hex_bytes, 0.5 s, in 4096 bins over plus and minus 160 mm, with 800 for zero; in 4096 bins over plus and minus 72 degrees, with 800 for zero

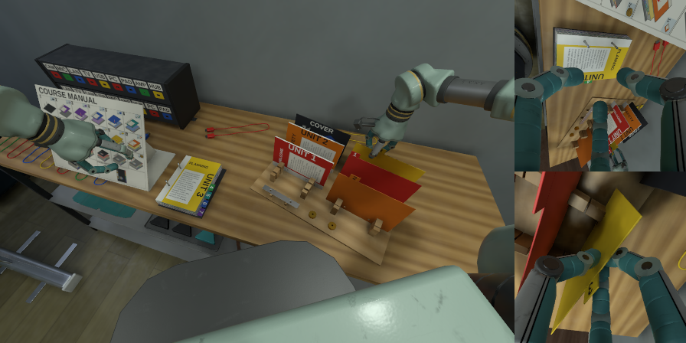R 378 511 470, 0 100 0, 57 0 82, 0, tips 0 -7 145, 5 4 145, -5 4 145. L -365 418 374, 26 89 37, -46 -23 86, 40, tips 0 28 147, 24 -14 146, -24 -14 146. Base. Head -13 52. Camera 653, 0 79 61, 100 0 0

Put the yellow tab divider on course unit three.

8058015BB800800800B51800800800800800800800800800800800800800800800B71800800800800800800800800800800800800800800
